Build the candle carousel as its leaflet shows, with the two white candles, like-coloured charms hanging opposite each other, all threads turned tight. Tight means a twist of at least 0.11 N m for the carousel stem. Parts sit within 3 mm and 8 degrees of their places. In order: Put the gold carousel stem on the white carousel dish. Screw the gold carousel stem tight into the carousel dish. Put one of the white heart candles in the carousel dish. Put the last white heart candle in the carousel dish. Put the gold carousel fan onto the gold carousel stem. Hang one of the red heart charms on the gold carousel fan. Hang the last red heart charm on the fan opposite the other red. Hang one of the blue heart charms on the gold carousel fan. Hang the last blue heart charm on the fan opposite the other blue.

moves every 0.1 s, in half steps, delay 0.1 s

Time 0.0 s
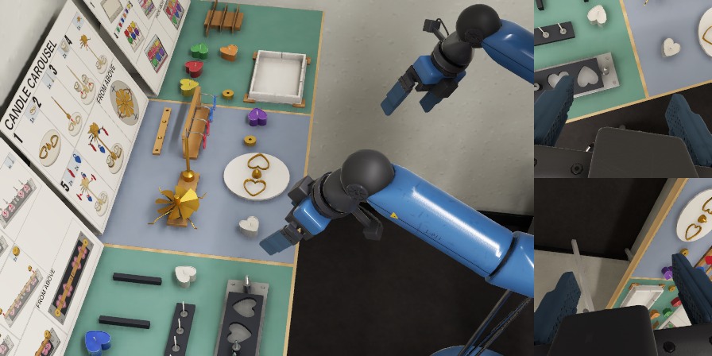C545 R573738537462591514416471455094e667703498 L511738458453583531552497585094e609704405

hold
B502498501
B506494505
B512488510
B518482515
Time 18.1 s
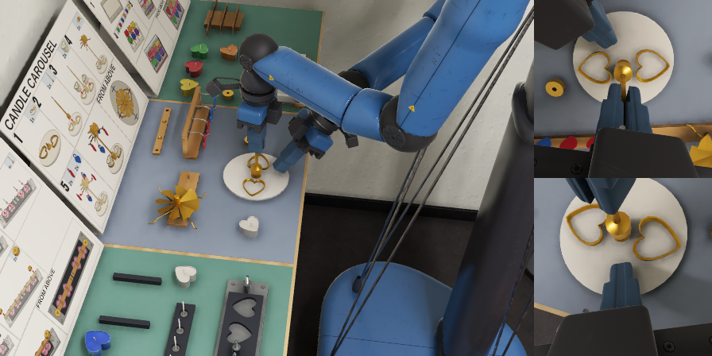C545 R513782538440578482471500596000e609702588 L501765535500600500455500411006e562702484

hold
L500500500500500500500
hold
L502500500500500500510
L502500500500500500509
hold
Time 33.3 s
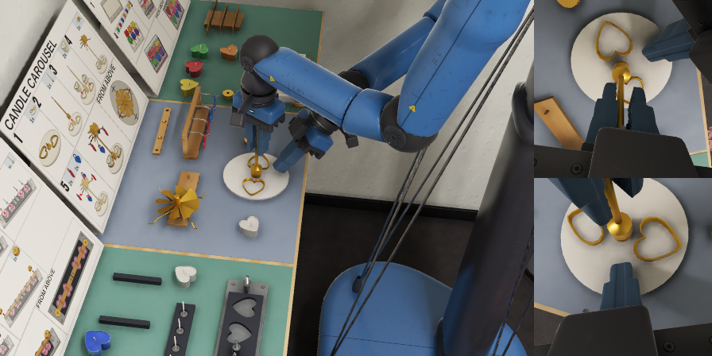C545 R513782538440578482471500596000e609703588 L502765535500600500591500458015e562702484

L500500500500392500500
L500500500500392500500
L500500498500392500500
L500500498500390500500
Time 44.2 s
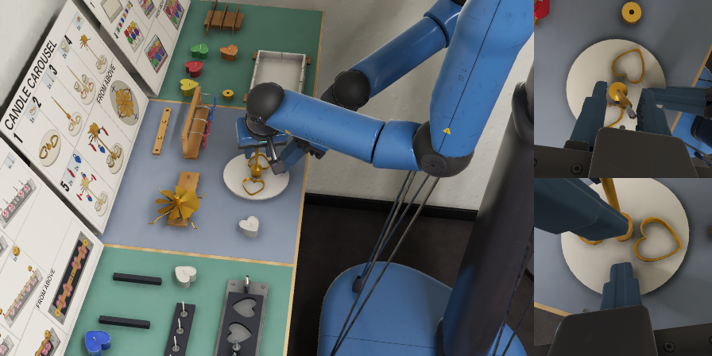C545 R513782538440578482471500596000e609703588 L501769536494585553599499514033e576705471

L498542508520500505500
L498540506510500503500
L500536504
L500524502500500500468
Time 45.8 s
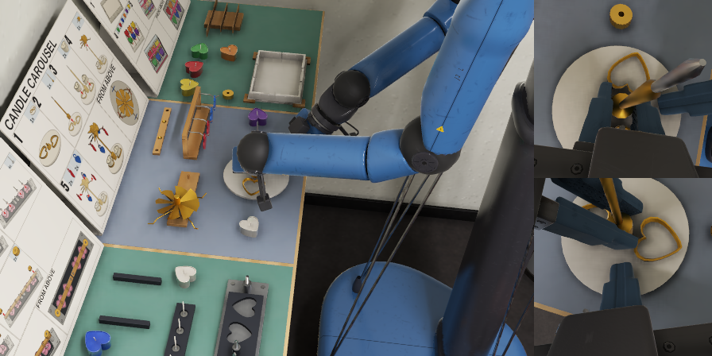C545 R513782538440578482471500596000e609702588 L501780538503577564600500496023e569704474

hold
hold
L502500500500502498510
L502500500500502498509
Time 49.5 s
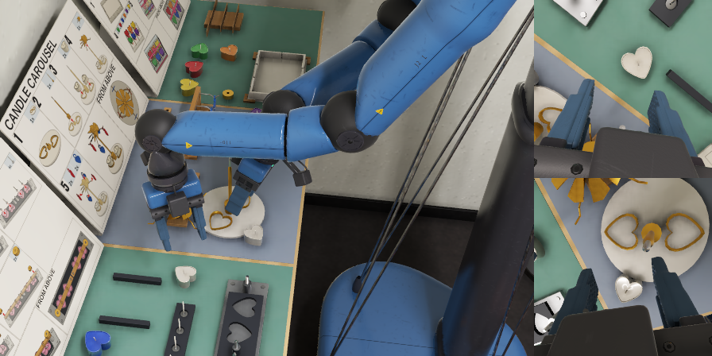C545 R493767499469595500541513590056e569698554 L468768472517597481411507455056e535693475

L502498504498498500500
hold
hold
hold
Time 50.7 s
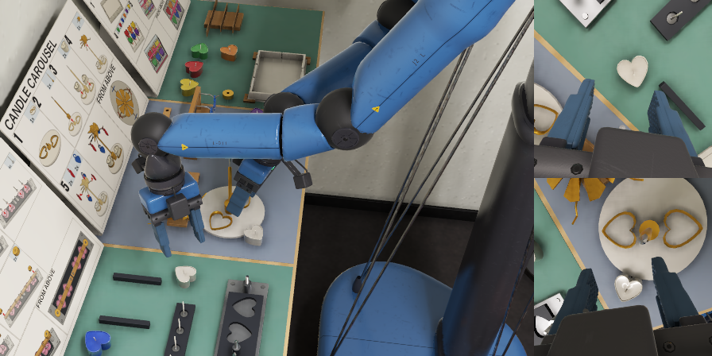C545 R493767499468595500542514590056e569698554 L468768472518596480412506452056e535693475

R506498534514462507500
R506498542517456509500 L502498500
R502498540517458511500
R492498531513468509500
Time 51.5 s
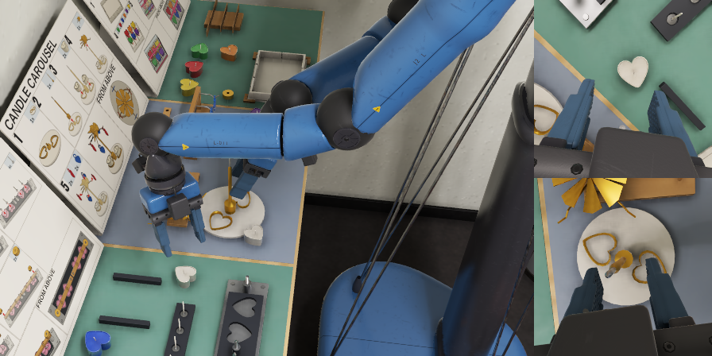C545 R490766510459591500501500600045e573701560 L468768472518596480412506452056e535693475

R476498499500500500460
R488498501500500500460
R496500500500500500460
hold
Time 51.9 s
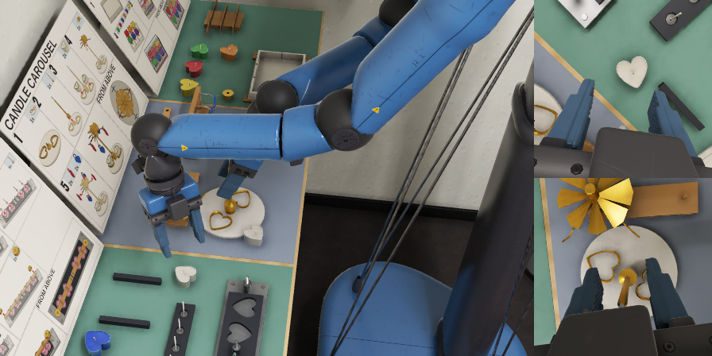C545 R485766510460592501501500600045e570700559 L468768472518596480412506452056e535693475

L500500500
R502498500500500500467
hold
R502500500
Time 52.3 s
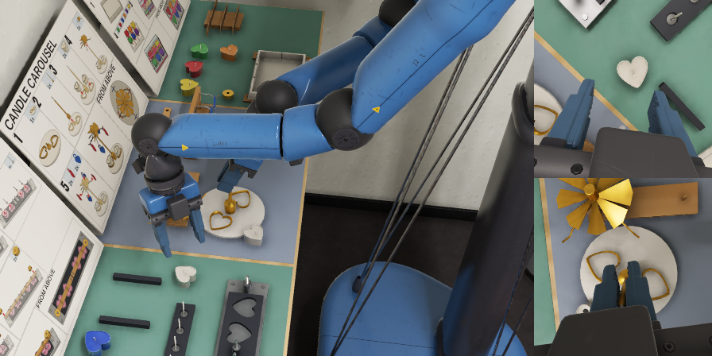C545 R485766510460592501501500600007e570700559 L468768472518596480412506452056e535693475

hold
hold
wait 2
R502494504
R505486510500498500500
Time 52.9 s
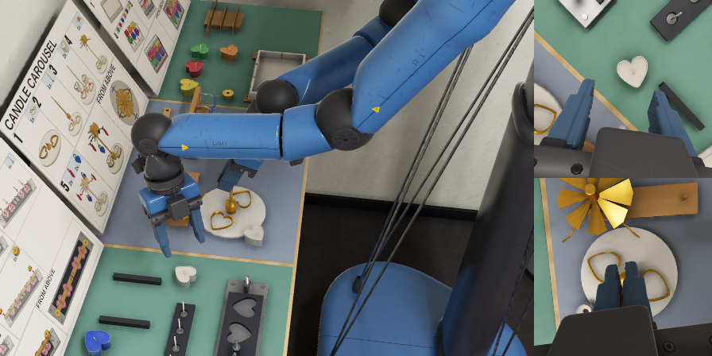C545 R485766510460591500501500600007e571700559 L468768472518596480412506452056e535693475

R511484521500490500500
R518488535500482500500
R527492547500474500500
R529492552500470502500
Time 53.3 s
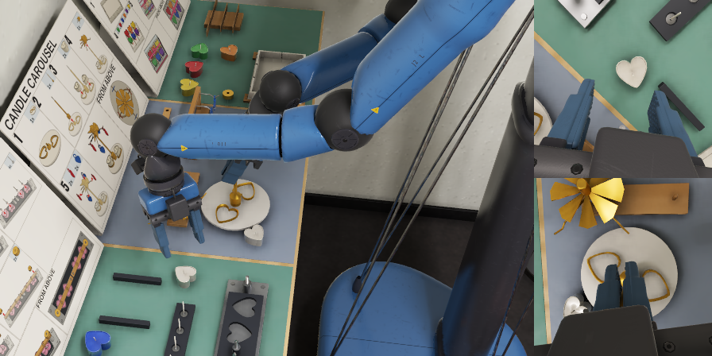C545 R488764516460592496491500600007e578703566 L468768472518596480412506452056e535693475

R529496556500470502500
R529498554500470500500
R527498549502472500500
R524498541502476500500
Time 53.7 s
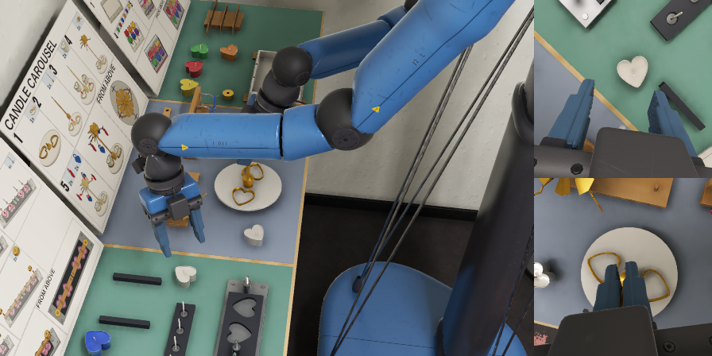C545 R495764528462592486467501595007e588705575 L468768472518596480412506452056e535693475

R518500527500484500500
R511504517500492500500
R504506508
R502512502500498500533
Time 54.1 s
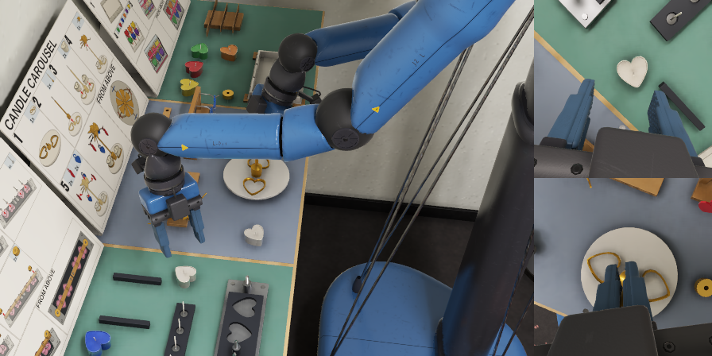C545 R498765533464592483457500590007e592705577 L468768472518596480412506452056e535693475

R500508500
hold
hold
hold
hold
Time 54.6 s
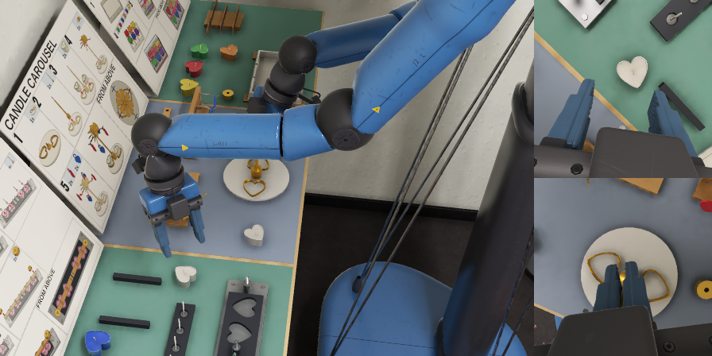C545 R498766533463591482457500590007e592705577 L468768472518596480412506452056e535693475

hold
hold
hold
hold
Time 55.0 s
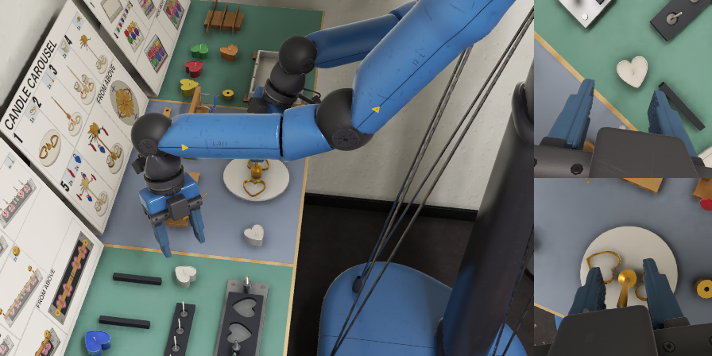C545 R498766533464592482457500590040e592705577 L468768472518596480412506452056e535693475

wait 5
R502498502
hold
R500500500
hold
L500502498500498500500
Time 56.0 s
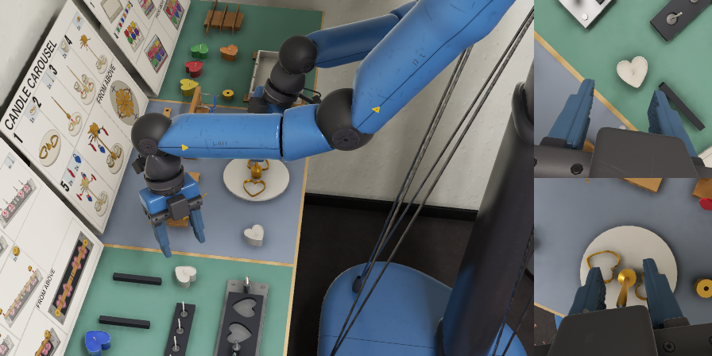C545 R498766533464592482457500590040e592705577 L468768472518596480412506452056e535693475

L501516490496490502500
L503532482492480502500
L505540478490476503500
L505540478492478502500
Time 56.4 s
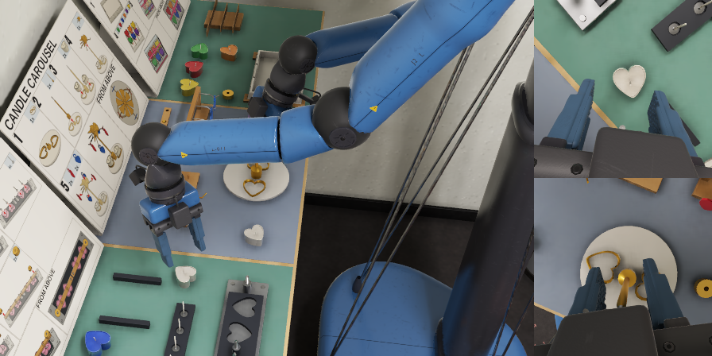C545 R498766533464591482457500590040e592705577 L469774469519595477419502441056e533692475

L505534484496486502500
L505530490498494502500
L504524494
L504520496
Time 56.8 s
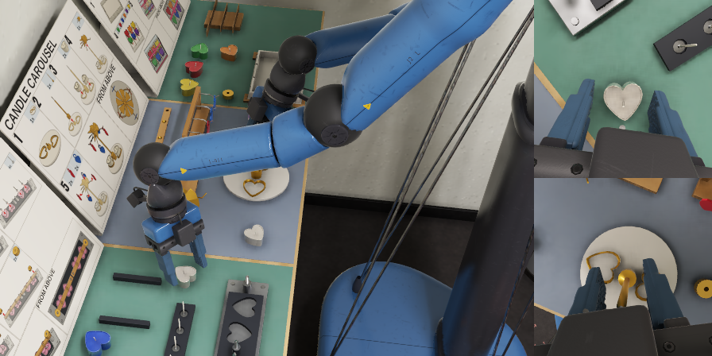C545 R498766533464592482457500590040e592705577 L470781466520595477423500436056e530690474

L504512496
L502504498
hold
L500500500500500500496
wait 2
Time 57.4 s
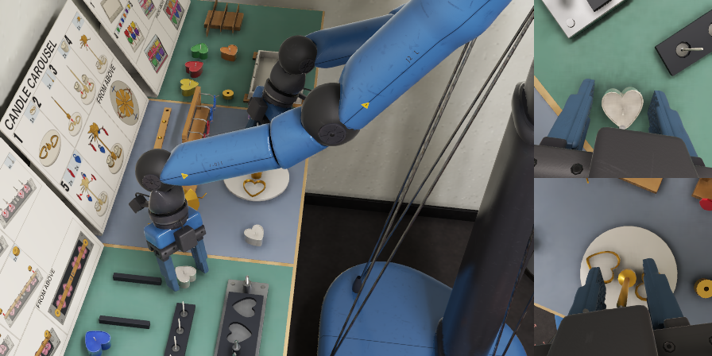C545 R498766533464592482457500590040e592705577 L470783465519595477423500436056e529690474

hold
hold
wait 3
L500500500500500500496
hold
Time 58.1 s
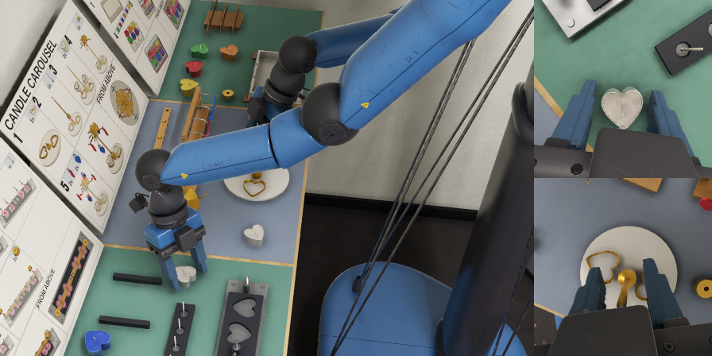C545 R498766533464592482457500590040e592705577 L470783465519595477423500436048e529690474

L500498500500500500496
hold
L502500500500500500496
hold
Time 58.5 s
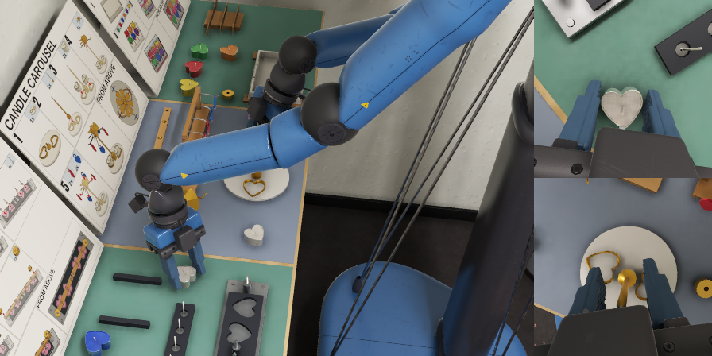C545 R498766533464592482457500590040e592705577 L470783465519595477423500436040e529690474

L500500500500500500496
hold
L500500500500500500496
hold
hold
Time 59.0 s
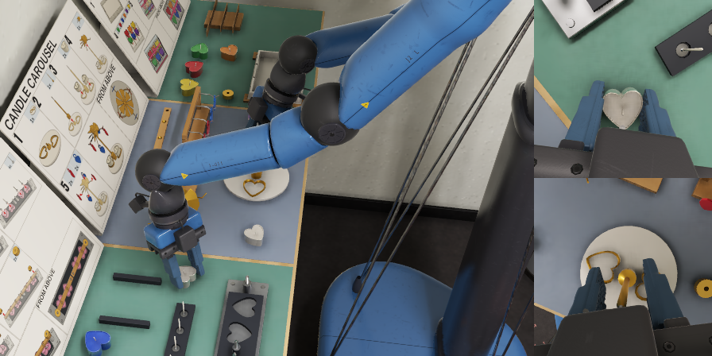C545 R498766533464592482457500590040e592705577 L470783465520595477423500436038e529690474

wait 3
L500500502
hold
L500500502
hold
hold
R517498509 L500484500
R535496516 L500470500
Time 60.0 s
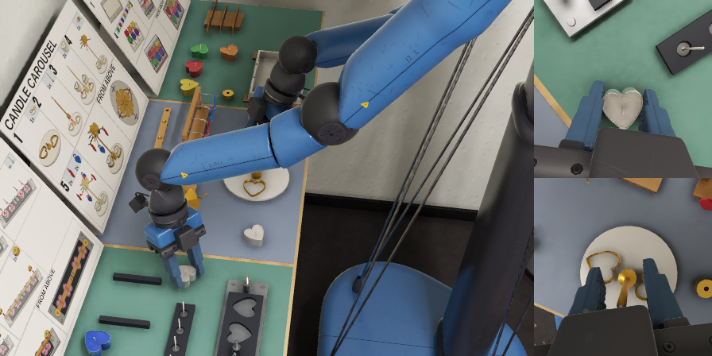C545 R499766534464591482457500590040e594705577 L470783466520595477423500436038e530690474

R545494521 L502460502
R552496529500502500500 L500454508500502502500
R553506553500508498500 L493456544505510512500
R553516579500516498500 L483458587509518524500
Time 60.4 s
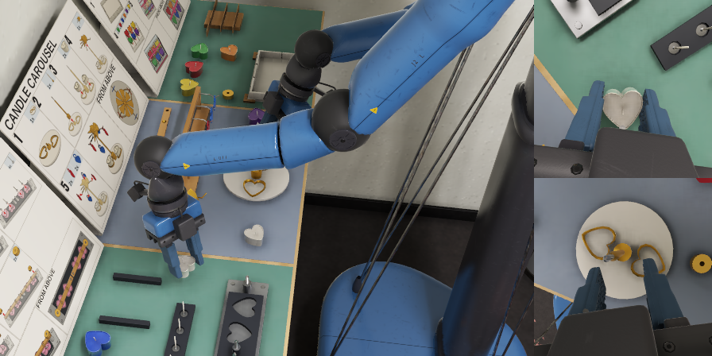C545 R509766540464592483458500591040e605704582 L469774468517596477422499437038e537694475

R550516597500522498500 L489462615511524525500
R546510606500526496500 L499464626511528521500
R534498612500530496500 L513470629509528518500
R519486615502534496500 L523476629509528514500
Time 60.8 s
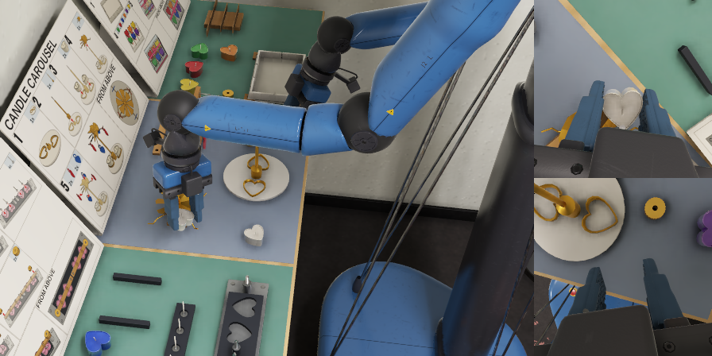C545 R520768562464592488475502597040e620700580 L468765493496599484413489453038e548699481

R496474612502538498500 L531484626508530508500
R474464610504540498500 L539490624506532504500
R456460603504540500500 L547498622502534502500
R445460593502538502500 L555506619498538498500
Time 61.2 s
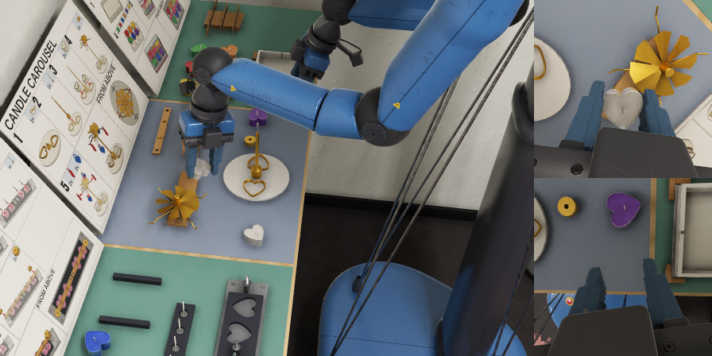C545 R518762586463593500503502600040e617701572 L477762521487599490405485474038e553699487

R444468579502534502500 L566516610492544494500
R450478565502528502500 L576528596484550493500
R463486546504520502500 L576542562477552489500
R478492527504514502500 L568552526475550487500
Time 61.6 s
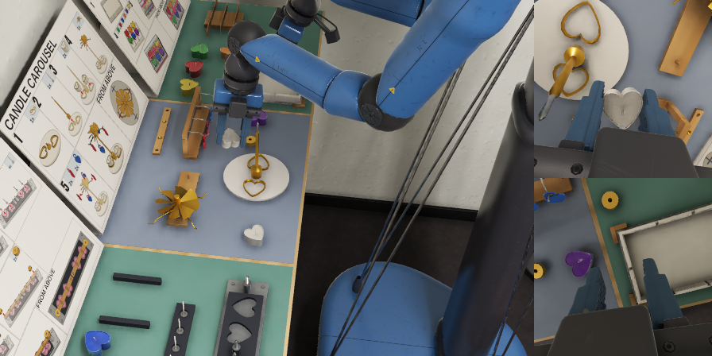C545 R507756602463592509526501596040e605704573 L492767544487598485401488510038e555697496

R487494515 L550548499477540489500
R492496506500504500500 L531534486484526493500
R498498502500502500500 L515520487492514494500
L508510492496506496500
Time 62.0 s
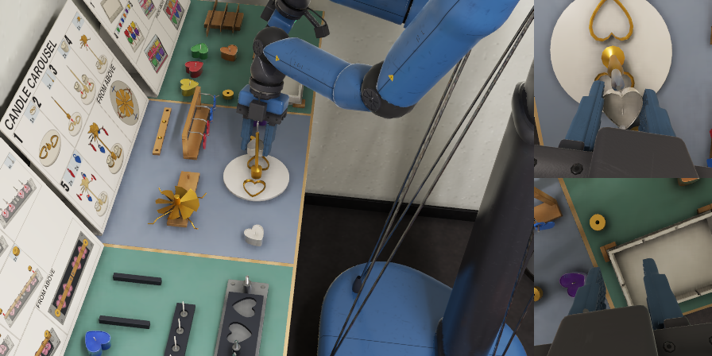C545 R505755605463592512532500595040e602704574 L502776543488596473407499537038e556697499

R500500500
hold
R500500500 L500500500
hold
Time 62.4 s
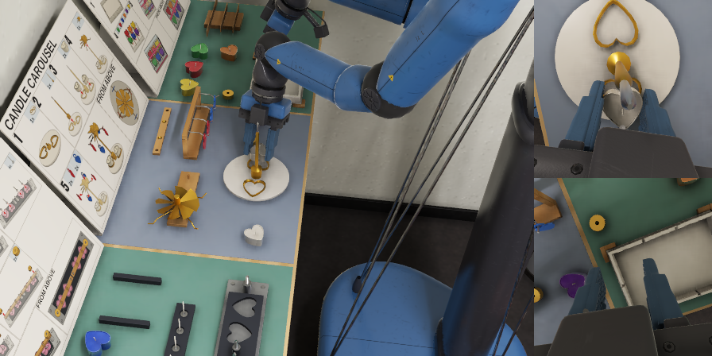C545 R505755606463592512532500595040e602704574 L502777543489595472408500538038e556697499

hold
L500508498498502502500
L500518496
L500516496
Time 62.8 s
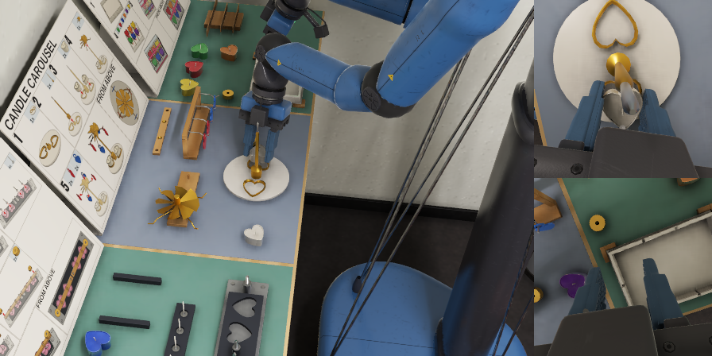C545 R505755605463592512532500595040e602704574 L502779542488595471408500539038e556697500

L498510498
L500510500
L500510500500500500513
hold
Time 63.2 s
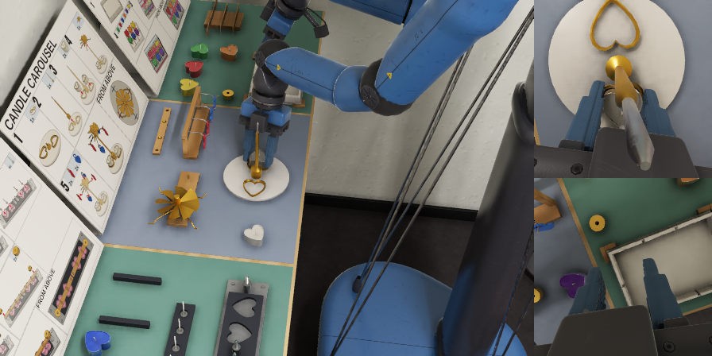C545 R505755606463592512532500595040e602704574 L502781542488595471408500539038e555696500

hold
hold
hold
hold
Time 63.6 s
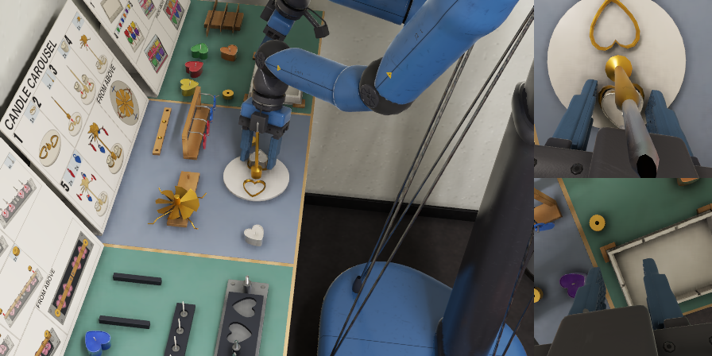C545 R505755606463592512532500595040e602704574 L502782542488595471408500539051e555696500

hold
hold
L504482504
L504466508
L505458512
